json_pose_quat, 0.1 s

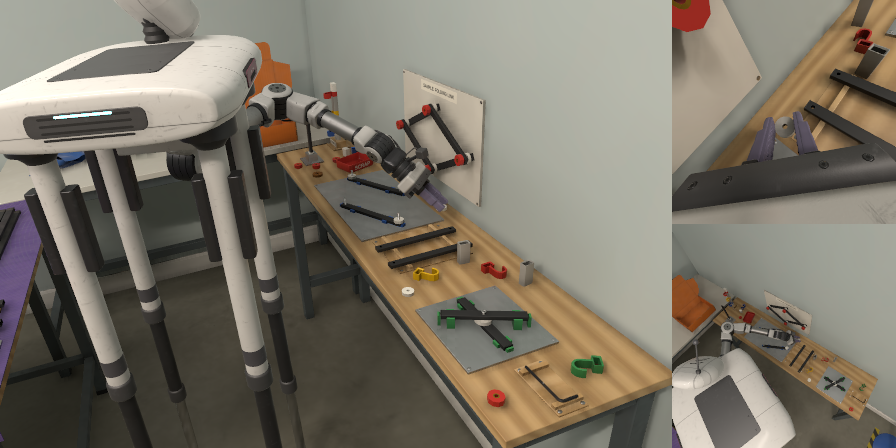R 263 -629 67, -32 -68 -66, -91 42 1, 26. Base. Camera -1047 -379 723, 88 3 -47, -2 -100 -9
{"arm": {"position": [0.263, -0.629, 0.067], "rotation": [0.349, 0.493, -0.766, 0.220], "gripper": 0.026}, "base": [0.000, 0.000, 0.000]}

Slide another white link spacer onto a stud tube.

{"arm": {"position": [0.309, -0.604, 0.067], "rotation": [0.338, 0.534, -0.739, 0.234], "gripper": 0.000}}
